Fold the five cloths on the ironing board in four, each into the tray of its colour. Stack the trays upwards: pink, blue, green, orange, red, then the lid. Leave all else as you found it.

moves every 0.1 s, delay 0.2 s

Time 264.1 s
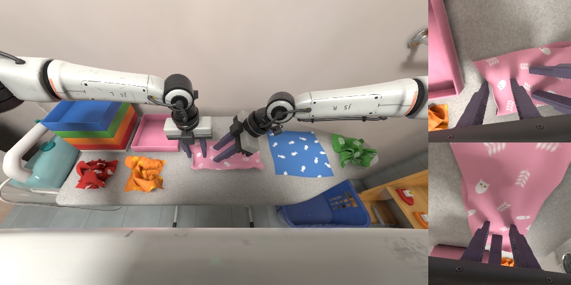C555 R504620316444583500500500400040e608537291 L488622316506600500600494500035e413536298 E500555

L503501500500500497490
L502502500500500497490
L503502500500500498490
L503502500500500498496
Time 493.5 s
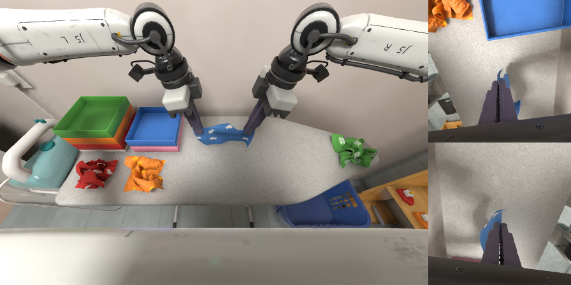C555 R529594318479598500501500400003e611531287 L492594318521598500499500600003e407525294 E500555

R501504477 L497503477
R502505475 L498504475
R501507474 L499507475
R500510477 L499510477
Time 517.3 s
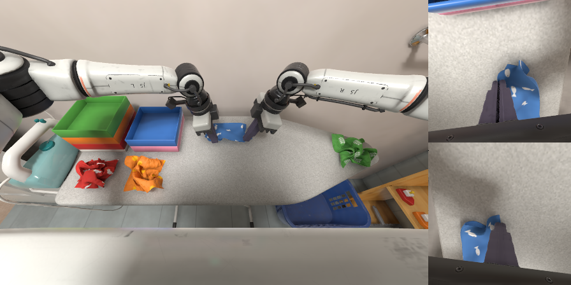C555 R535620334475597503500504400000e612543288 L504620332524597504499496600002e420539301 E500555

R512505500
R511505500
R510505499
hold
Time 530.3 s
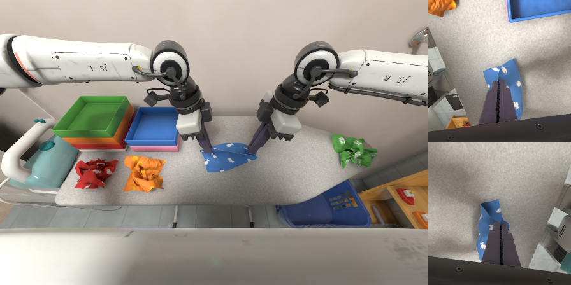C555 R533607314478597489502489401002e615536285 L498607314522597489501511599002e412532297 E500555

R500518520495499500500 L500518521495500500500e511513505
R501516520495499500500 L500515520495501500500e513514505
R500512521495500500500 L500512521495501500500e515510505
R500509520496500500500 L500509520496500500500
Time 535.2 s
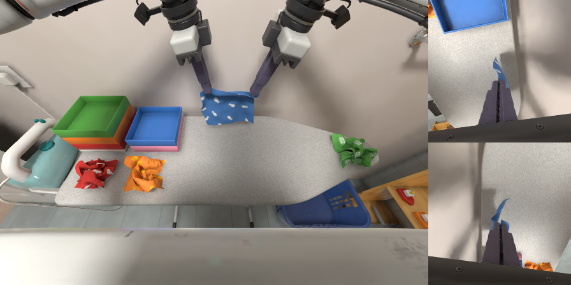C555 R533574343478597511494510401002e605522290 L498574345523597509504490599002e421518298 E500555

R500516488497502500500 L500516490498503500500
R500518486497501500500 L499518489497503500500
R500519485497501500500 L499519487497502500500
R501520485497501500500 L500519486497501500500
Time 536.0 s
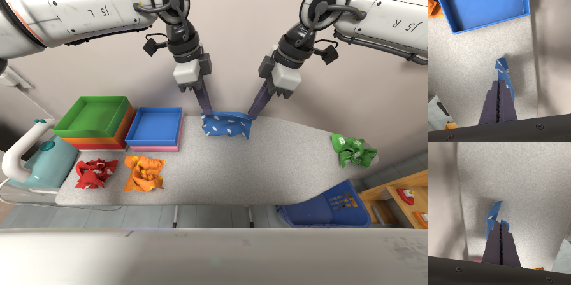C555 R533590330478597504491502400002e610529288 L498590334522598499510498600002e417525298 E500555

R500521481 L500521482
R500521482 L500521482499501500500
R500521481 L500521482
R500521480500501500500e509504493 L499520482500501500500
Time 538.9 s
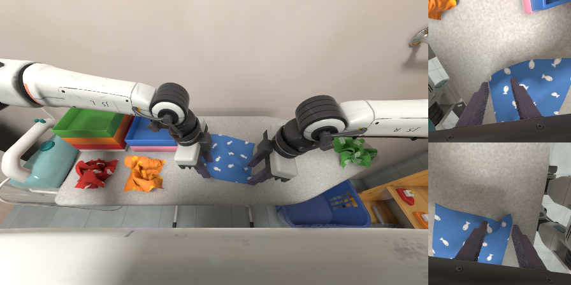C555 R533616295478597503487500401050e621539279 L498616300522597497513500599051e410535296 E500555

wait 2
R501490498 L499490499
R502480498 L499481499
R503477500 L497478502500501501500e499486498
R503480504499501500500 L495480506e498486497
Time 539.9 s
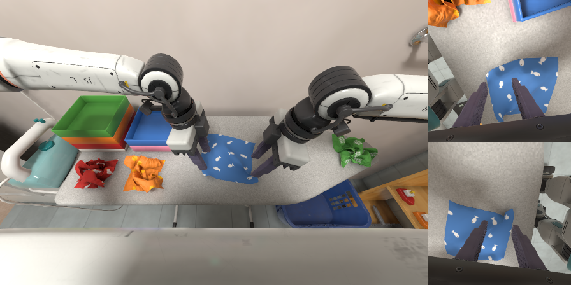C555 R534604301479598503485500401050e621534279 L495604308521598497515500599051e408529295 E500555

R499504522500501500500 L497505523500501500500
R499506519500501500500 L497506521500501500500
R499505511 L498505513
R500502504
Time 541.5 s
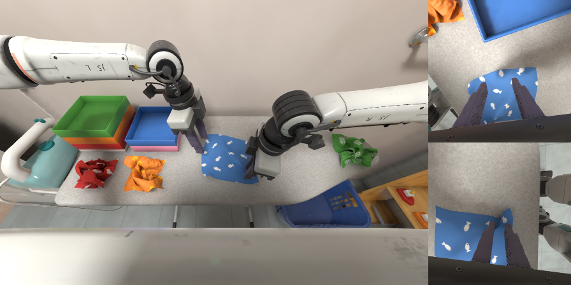C555 R530618296490599503476500403020e610538289 L493606317520598496517500599051e409531296 E500555

hold
R500500500
hold
R500501500
hold
R500501500
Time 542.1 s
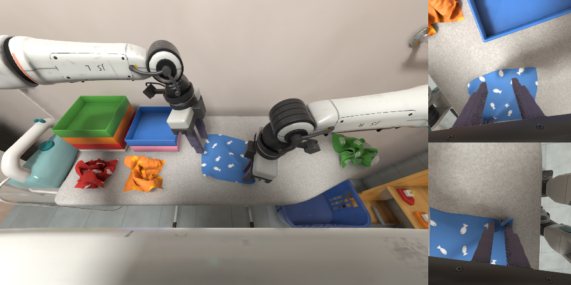C555 R530620296490599503476500403020e610539289 L493606317520598496517500599051e409531296 E500555

R500502500
hold
hold
hold
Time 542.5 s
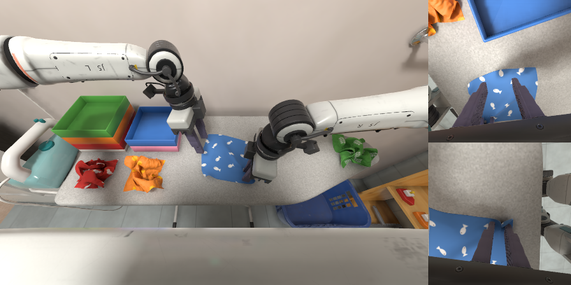C555 R530620296490599503476500403021e610539289 L493606318520598496517500599051e409531296 E500555

R500501500
hold
R500501500
R500502500
hold
hold
R500502500500500500510
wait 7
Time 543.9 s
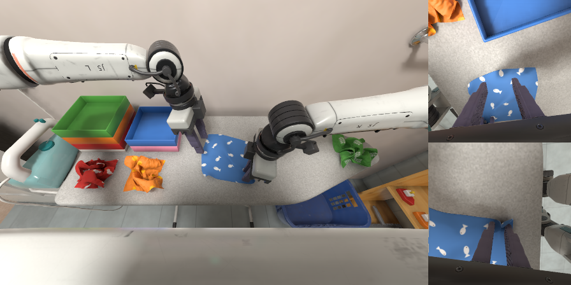C555 R530620296490599503476500403026e610539289 L493606318520598496517500599051e409531296 E500555

R500502499500500500510
hold
R500502499500500500510
hold
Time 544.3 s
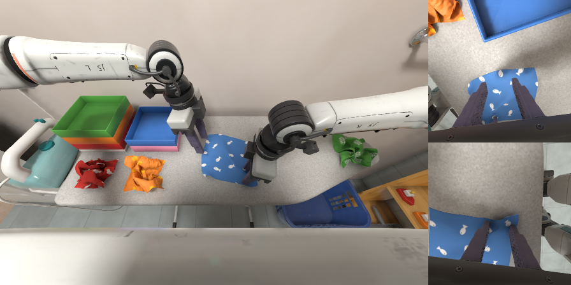C555 R530620296490599503476501403049e610539289 L493606317520598496517500599051e409531296 E500555

R500502499500500500511
hold
R500502499499500500506
hold
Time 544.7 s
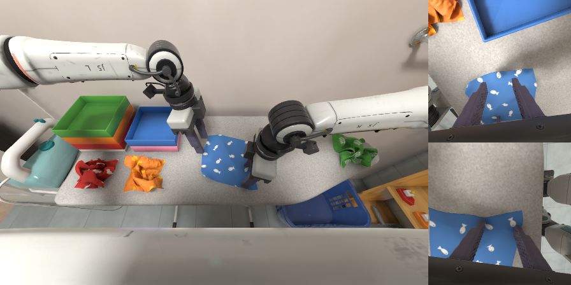C555 R530620296490599503476501403060e610539289 L493606317520598496517500599051e409531296 E500555

hold
hold
R500490500
R500481500500500501495
R500479503501499502496
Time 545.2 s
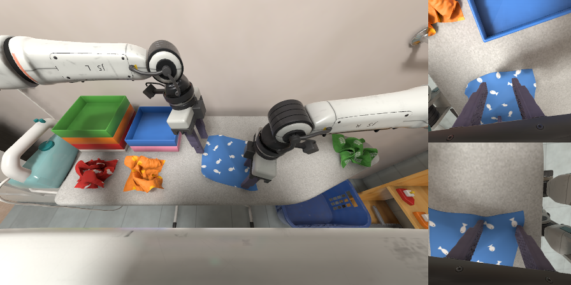C555 R530619296490600502476500403066e610539289 L493606317520598496517500599051e409531296 E500555

R501481507501498503489
R504484514501498504500
R506487519501497505489
R507491523501497505500
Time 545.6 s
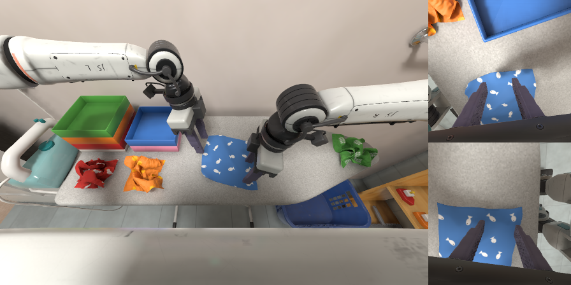C555 R531610299486599503478500402060e614535286 L493606317520598496517500599051e409531296 E500555

R508494523501498504500
R505497514501499503500
hold
hold
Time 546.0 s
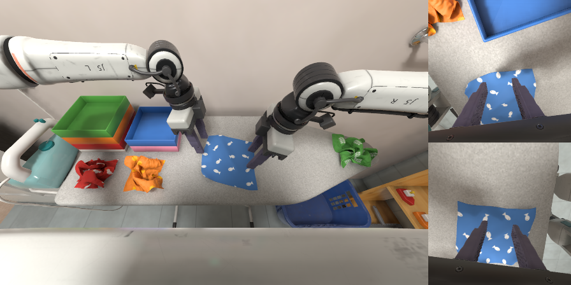C555 R533608307480598504481500402050e618536281 L493606317520598496517500599051e409531296 E500555

R500501500
hold
hold
L502500489500500501490
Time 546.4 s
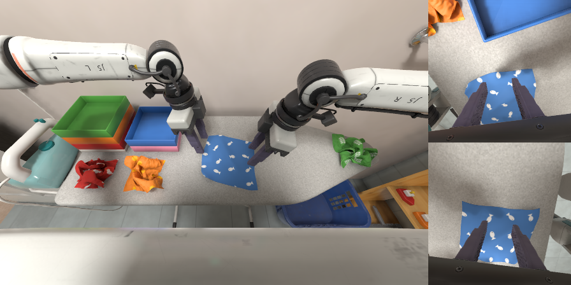C555 R533608308479598504481500402050e619536281 L493606317520598496517500599051e409531296 E500555

L504501478501501502477
L506503473501501503500
L507505472500500503469
L506507474500500503500
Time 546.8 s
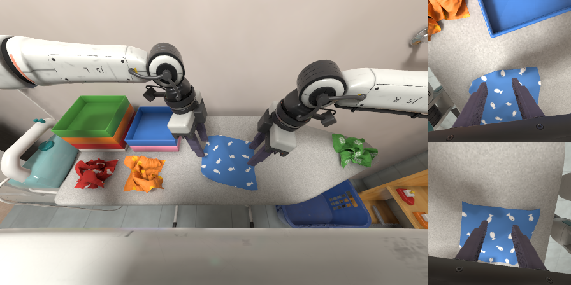C555 R533608308479598504481500402050e619536281 L494606311518598497517500598034e410530296 E500555

L505509475501500503486
L506515477
L506520480
L504522488
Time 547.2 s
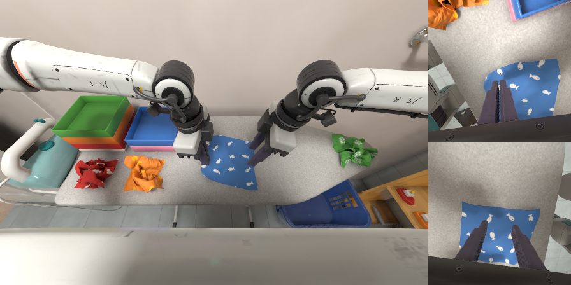C555 R533608308479598504481500402050e619536281 L497611299514599498517499598000e414530298 E500555

L501521495
L500513499
hold
hold
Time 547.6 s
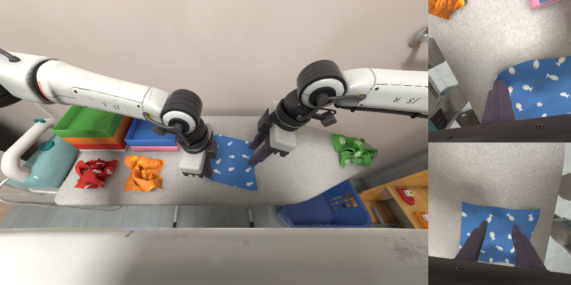C555 R533608308479598504481500402050e619536281 L498619295514599498517500598000e416534299 E500555

hold
L500500500
L500501500
L500502500
L501503500
L501503500
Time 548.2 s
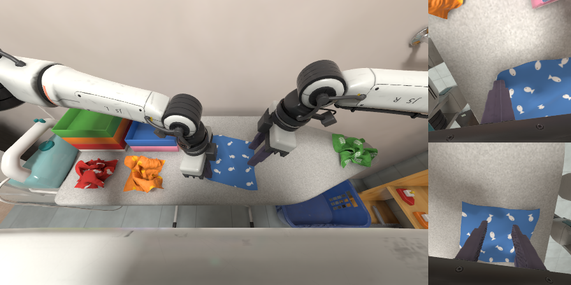C555 R533608308479598504481500402050e619536281 L498620296514599498517500598000e416535299 E500555

hold
L500501500
L500502500
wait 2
L501501502
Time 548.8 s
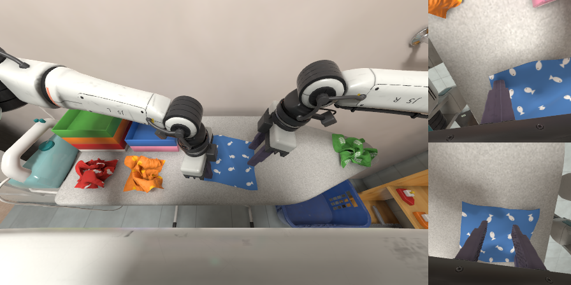C555 R533608308479598504481500402050e619536281 L499620296514599498517500598000e416535299 E500555

L504502504
L506502507
L506501508
L506501508
L506502508
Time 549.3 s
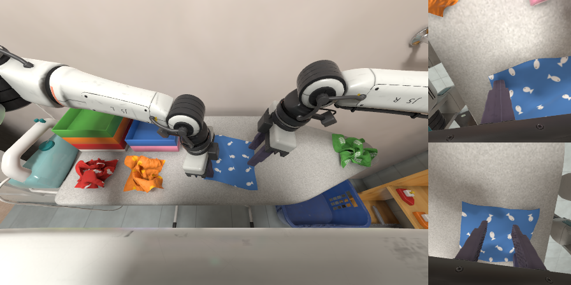C555 R533608308479598504481500402050e619536281 L500620298513599498517500598000e418535300 E500555

L506502507
L506501508
L506502508
L506502508
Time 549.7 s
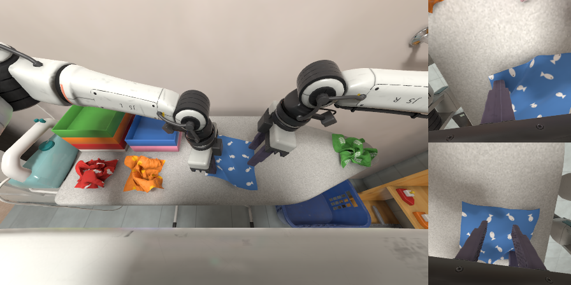C555 R533608308479598504481500402050e619536282 L503620301513599498517500598000e421536301 E500555

L505502506
hold
hold
hold
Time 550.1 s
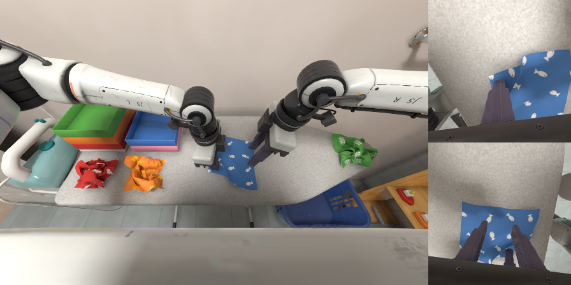C555 R533608308479598504481500402050e619536282 L505620303513599498517500598000e422536301 E500555

L499491499
L497483498
L494483498
L491488498
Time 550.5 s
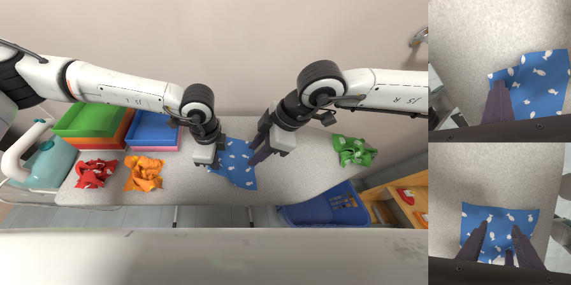C555 R533608308479598504481500402050e619536281 L504617302514599498517500598000e421534301 E500555

L486492498
L482495499
L488498499
hold
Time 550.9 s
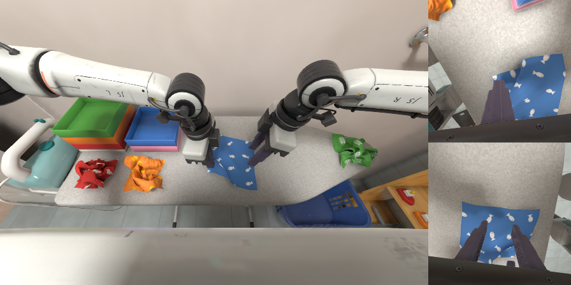C555 R533608308479598504481500402050e619536281 L497613302514599498517499599000e415532298 E500555

L500500500
hold
L501501500
L506505498500499503500
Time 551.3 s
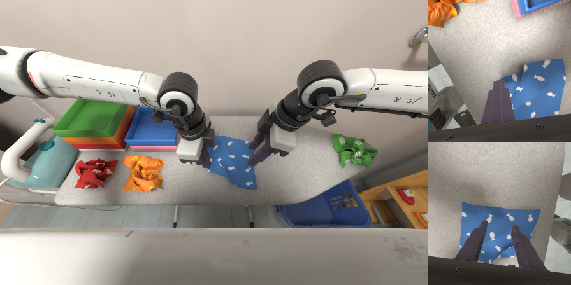C555 R533608308479598504481500402050e619536281 L497613301514599498517500598000e414532298 E500555

L510511496500499506500
L509516497501500506500
L505517498
L501511499
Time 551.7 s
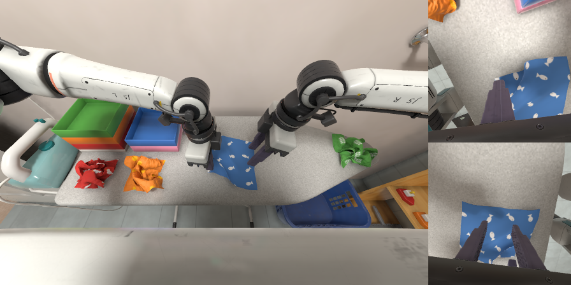C555 R533608308479598504481500402050e618536281 L500617300507600498517500599000e422533301 E500555

L500504500
hold
hold
hold
L500501500
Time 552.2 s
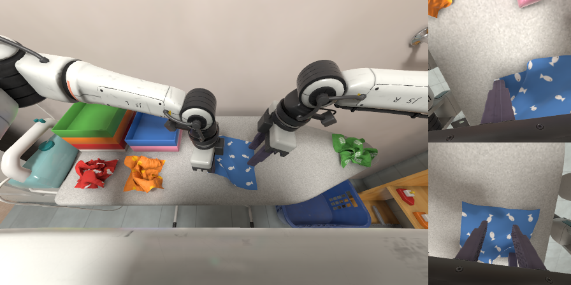C555 R533608308479598504481500402050e619536281 L501620300507600499517500599000e423534301 E500555

L500502500
L500503500
hold
L500502500
L500503500
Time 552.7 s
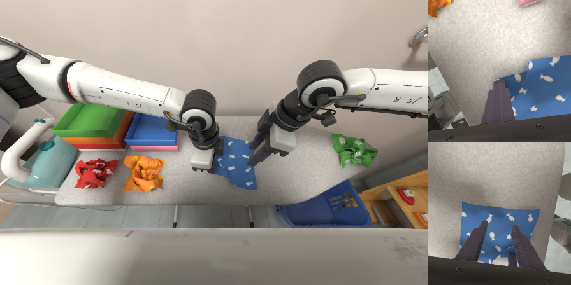C555 R533608308479598504481500402050e619536281 L501621300507600499517500599000e423535301 E500555

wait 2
L499502498
L496502496
L493502493
L492503491
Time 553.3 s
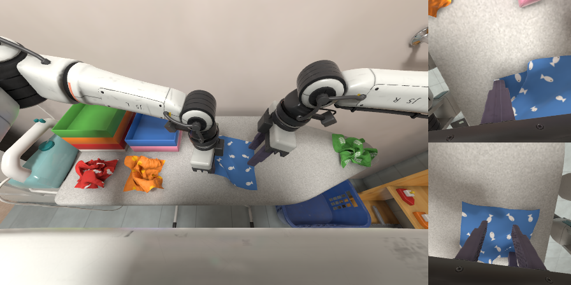C555 R533608308479598504481500402050e619536281 L500620299507600499517499599000e422535301 E500555

L492503492
L491503492
L491503491
L491503491
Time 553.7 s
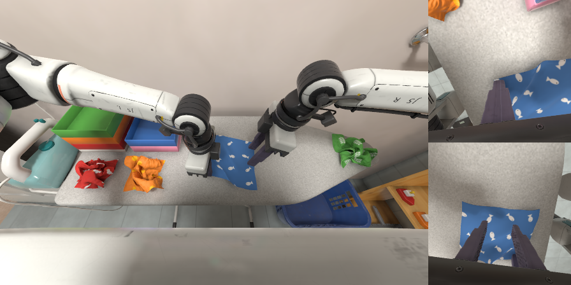C555 R533608308479598504481500402050e619536281 L497621297508600500517499599000e419535300 E500555

L491503491
L491503491
L491503491
L491503491
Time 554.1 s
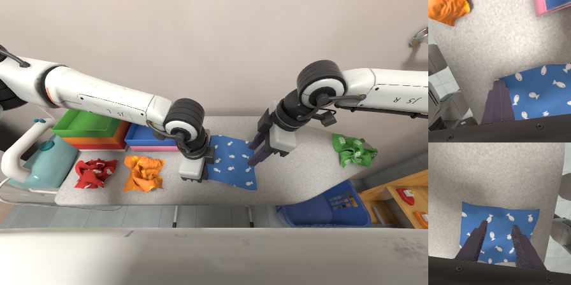C555 R533608308479598504481500402050e619536281 L494621294508600500517499599000e417535299 E500555

L493503493
hold
hold
hold
